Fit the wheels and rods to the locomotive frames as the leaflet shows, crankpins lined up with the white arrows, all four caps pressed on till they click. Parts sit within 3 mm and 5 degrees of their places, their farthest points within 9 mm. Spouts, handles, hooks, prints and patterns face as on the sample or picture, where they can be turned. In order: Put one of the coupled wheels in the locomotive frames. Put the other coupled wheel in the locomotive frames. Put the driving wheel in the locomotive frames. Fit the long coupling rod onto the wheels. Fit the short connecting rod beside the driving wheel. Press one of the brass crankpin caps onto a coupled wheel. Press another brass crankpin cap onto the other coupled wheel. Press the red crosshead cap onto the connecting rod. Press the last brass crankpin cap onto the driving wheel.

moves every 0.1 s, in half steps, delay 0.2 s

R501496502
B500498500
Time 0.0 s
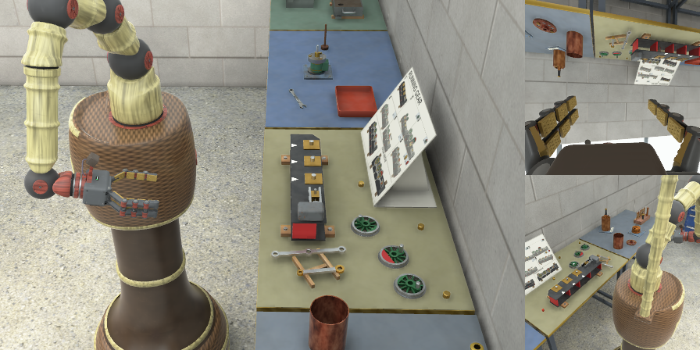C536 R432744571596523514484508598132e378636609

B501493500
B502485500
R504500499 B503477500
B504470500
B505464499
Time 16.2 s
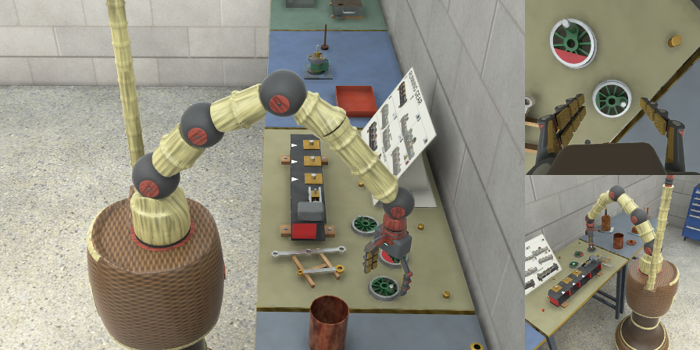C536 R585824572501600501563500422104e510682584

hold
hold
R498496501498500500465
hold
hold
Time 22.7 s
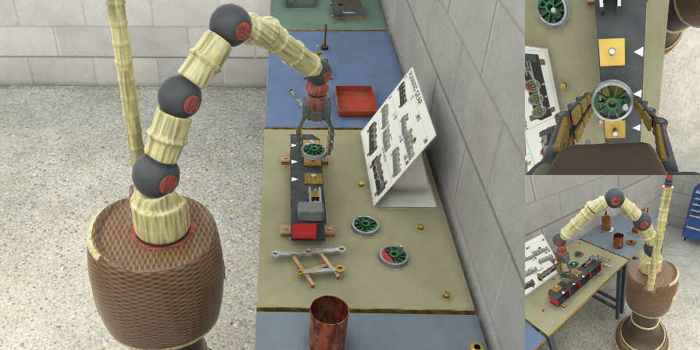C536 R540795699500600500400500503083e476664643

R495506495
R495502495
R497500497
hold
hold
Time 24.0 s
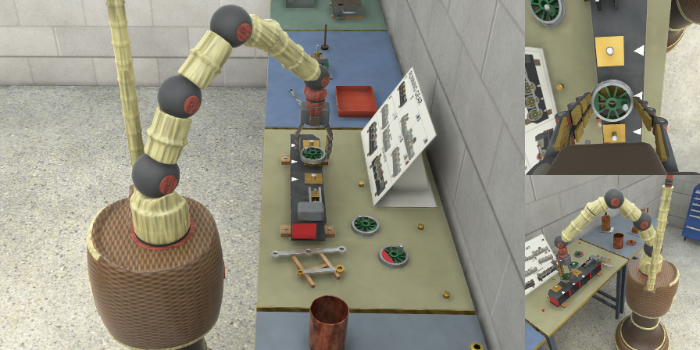C536 R540799699500600501400500503083e477665644

R499498498
hold
R499496498
hold
R497496495
R497496497
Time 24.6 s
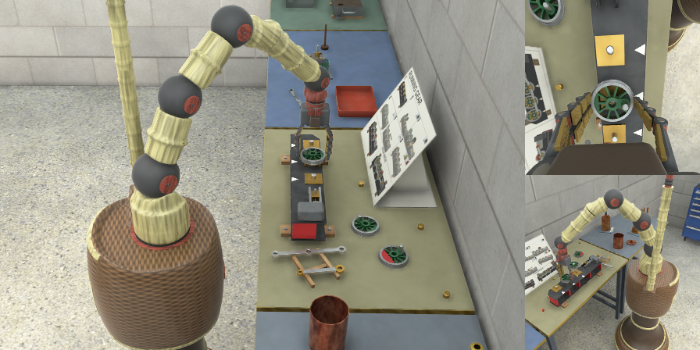C536 R540800699500600501400500503083e477665644

hold
R498498500
hold
R499498498
R499500498
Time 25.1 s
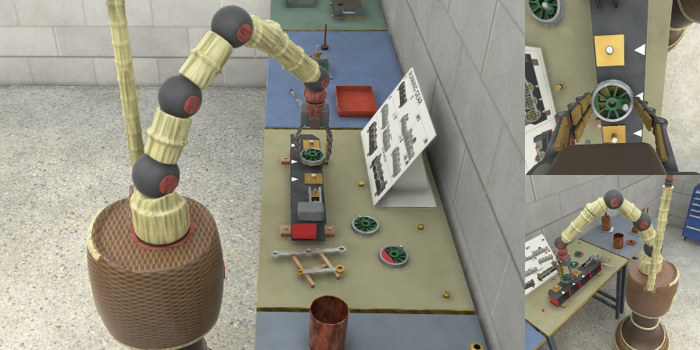C536 R540800699500600501400500503083e477666645

R499504498
R499506498
R499504498
R499504498
R499502498
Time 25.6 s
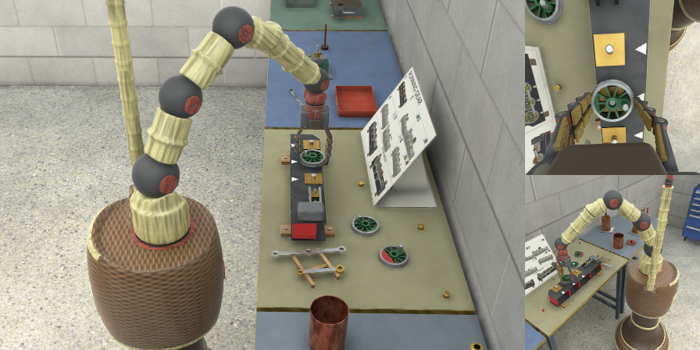C536 R540802699500600501400500503083e478667645

hold
hold
R499494498
hold
hold
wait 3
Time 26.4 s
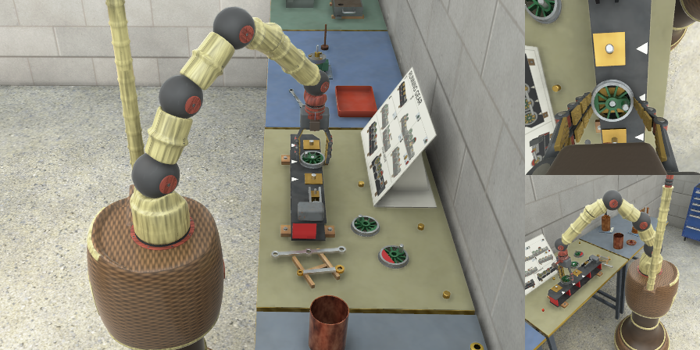C536 R540803699500600501400500503083e478667645

hold
hold
R499496498500500500510
R499496498500500500509
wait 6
R497494497
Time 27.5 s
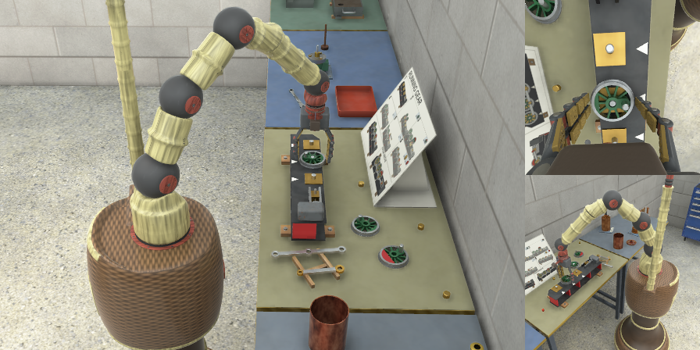C536 R540803699500600501400500503092e478667645

R497480497
R499464498
R499448498
R502446492
R514456477500502500500
R528472453500506500504
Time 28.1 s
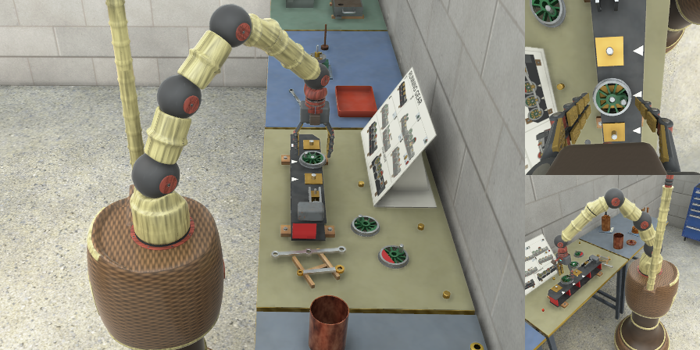C536 R540796699500600501400500503092e476664644

R546492429500510500500
R558502411500512500507
R563510402498512500500
R563512402498512500505
R562514404498512500500
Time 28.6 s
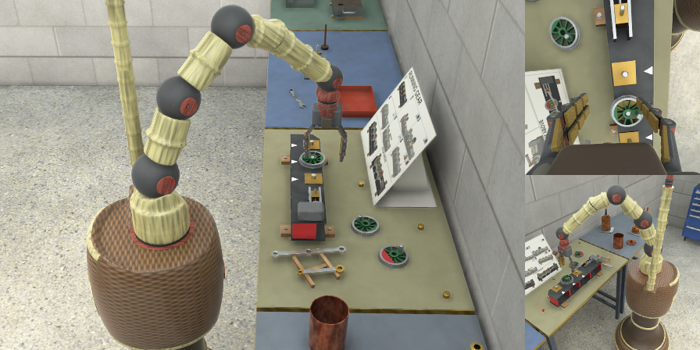C536 R550793684500600501401500510099e478662636

R564514404499512498503
R563514402499512498500
R563516402499512498503
R562522404498512500500
R559534409498512500500
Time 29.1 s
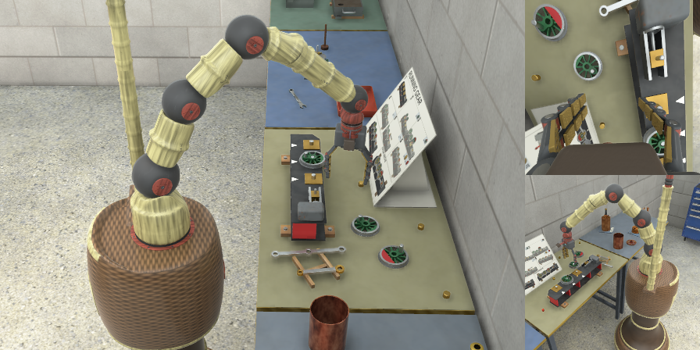C536 R568798657500600501402500522106e489665625

R549548425499510498500
R534556444499506498500
R515552471
R505542489
R499528498500500498500
